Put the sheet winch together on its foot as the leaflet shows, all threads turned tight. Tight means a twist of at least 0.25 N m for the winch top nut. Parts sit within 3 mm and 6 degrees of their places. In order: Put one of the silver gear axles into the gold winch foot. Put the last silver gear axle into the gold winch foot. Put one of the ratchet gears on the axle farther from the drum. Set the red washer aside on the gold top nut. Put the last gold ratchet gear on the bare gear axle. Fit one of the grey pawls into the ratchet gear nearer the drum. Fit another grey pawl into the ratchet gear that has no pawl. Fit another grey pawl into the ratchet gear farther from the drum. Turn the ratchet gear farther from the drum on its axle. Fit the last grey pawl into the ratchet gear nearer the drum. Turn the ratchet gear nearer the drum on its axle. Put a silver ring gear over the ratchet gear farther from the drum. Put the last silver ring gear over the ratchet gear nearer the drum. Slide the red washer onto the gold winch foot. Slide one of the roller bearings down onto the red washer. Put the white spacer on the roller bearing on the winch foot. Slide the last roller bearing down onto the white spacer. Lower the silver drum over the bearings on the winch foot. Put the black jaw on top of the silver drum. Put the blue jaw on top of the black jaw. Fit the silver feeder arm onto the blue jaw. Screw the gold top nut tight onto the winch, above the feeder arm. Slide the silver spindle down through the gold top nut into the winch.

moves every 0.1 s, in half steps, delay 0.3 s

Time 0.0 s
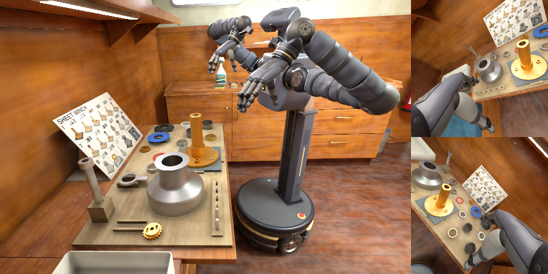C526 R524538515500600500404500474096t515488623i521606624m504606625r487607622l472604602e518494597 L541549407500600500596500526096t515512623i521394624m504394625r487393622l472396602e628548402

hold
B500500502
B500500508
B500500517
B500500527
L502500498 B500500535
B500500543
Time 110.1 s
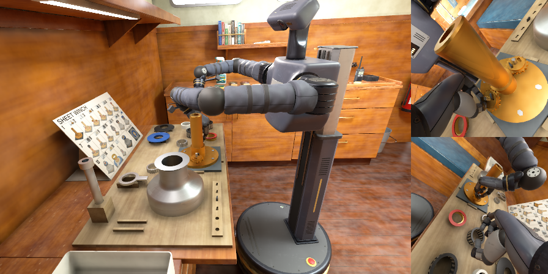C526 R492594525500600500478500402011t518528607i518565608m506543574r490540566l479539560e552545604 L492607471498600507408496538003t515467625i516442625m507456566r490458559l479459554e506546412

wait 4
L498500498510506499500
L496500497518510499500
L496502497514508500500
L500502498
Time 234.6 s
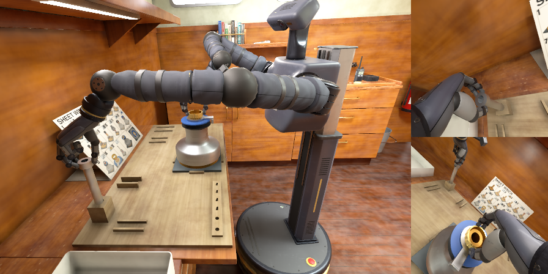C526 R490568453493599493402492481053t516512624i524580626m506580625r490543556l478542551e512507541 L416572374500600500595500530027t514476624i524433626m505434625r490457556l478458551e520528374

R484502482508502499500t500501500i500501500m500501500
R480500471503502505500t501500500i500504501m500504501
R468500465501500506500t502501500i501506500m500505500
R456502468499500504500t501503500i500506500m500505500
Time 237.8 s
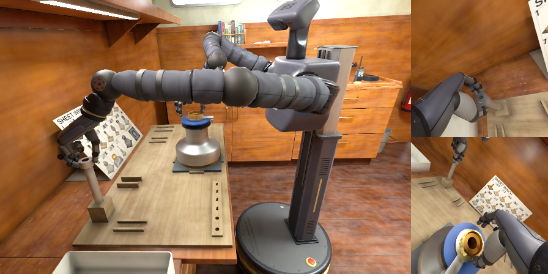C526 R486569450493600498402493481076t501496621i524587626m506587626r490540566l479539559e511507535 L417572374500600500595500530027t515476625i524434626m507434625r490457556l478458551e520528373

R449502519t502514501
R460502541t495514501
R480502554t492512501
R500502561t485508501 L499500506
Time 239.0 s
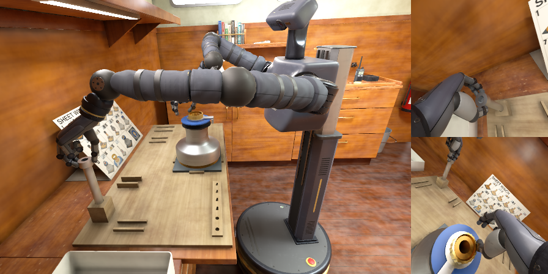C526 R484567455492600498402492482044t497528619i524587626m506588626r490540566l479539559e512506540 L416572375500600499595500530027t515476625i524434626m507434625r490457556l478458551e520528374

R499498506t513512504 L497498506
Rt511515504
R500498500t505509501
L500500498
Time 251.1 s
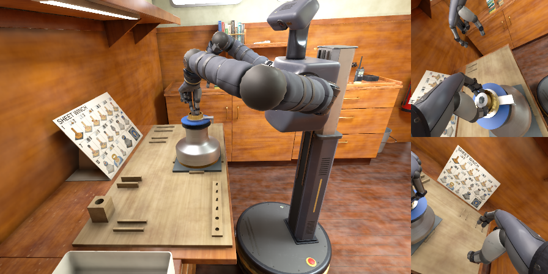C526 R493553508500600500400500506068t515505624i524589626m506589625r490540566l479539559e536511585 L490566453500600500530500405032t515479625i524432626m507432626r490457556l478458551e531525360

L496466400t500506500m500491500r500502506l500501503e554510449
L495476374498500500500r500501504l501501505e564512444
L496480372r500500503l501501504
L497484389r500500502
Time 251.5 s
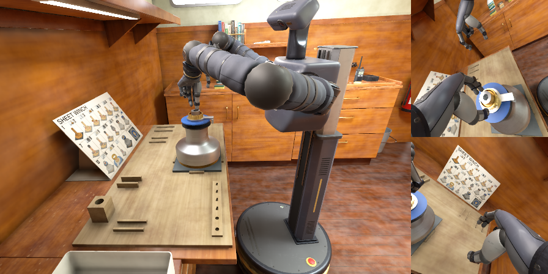C526 R493553508500600500400500506068t515505624i524589626m506589625r490540566l479539559e536511585 L489558445499600501530501405048t515486624i524422626m507422625r490460558l478460554e538526353

L496488411r500500502l500501502
L497494449t500499500r500500502
L499498482498500500500m499500500r500500502l500500501
Lr500500502
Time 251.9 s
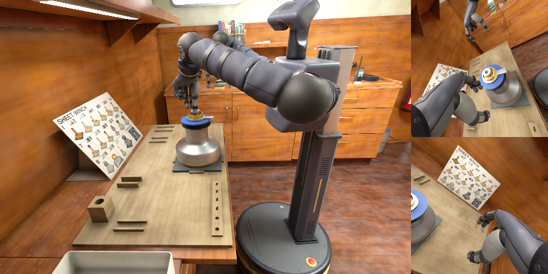C526 R493553507500600500400500506068t515505624i524589626m506589625r490540566l479539559e536511585 L488554420499600501530501405053t515487624i524420626m507419625r490460563l479461558e549530344

hold
hold
hold
hold
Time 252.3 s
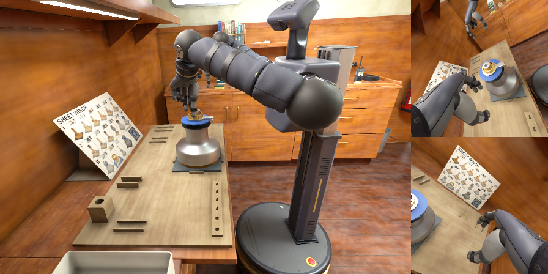C526 R493553508500600500400500506068t515505624i524589626m506589625r490540566l479539559e536511585 L488553415499600500530500405052t515487624i524420626m506419625r490460565l478461559e550530344

L498500500
hold
hold
hold
hold
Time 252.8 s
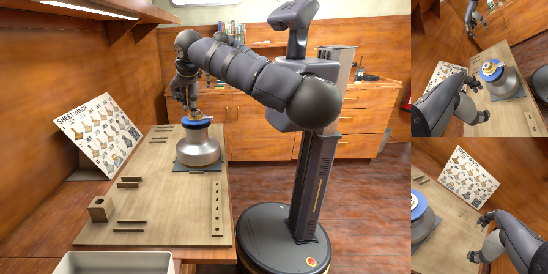C526 R493553508500600500400500506068t515505624i524589626m506589625r490540566l479539559e536511585 L488553415499600500530500405052t515487624i524420626m506419625r490460566l478461559e550530344

hold
hold
hold
hold
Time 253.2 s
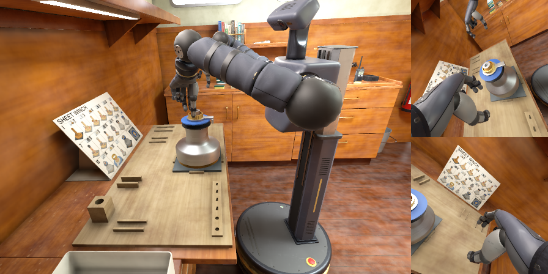C526 R493553508500600500400500506068t515505624i524589626m506589625r490540566l479539559e536511585 L488553415499600500530500405052t515487624i524420626m506419625r490460566l478461559e550530344

hold
hold
hold
hold
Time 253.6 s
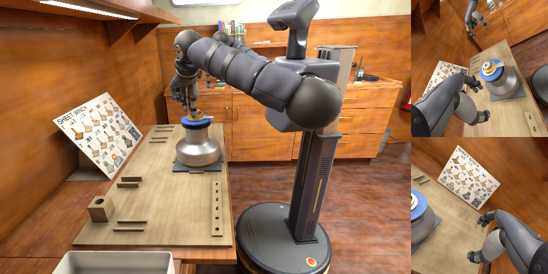C526 R493553508500600500400500506068t515505624i524589626m506589625r490540566l479539559e536511585 L488553415499600500530500405052t515487624i524420626m506419625r490460566l478461559e550530344

done
